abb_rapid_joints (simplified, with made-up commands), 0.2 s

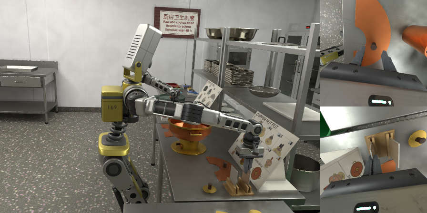R joints 99 52 -117 59 -74 76 96, 527 -445 100, 0 1 -100, -100 4 0, 2. L joints 104 73 -121 113 -93 72 125, 376 342 70, 0 0 -100, 100 -8 0, 48. Torso joints 401. Base. Camera -99 -1443 690, 20 94 -27, 98 -19 5
T_ROB_R: MoveAbsJ [98.6,52.1,-117.0,59.1,-74.2,75.6,96.1], v10, fine, tool0;
T_ROB_R: g_MoveTo 2.3;
T_ROB_L: MoveAbsJ [103.5,72.8,-121.0,113.2,-93.3,72.0,125.4], v10, fine, tool0;
T_ROB_L: g_MoveTo 47.7;
Set_torso [401.0];
Set_base [0.0,0.0,0.0];

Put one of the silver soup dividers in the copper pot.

T_ROB_R: MoveAbsJ [99.9,52.4,-116.8,59.7,-74.5,76.8,96.4], v60, fine, tool0;
T_ROB_R: g_MoveTo 0.0;
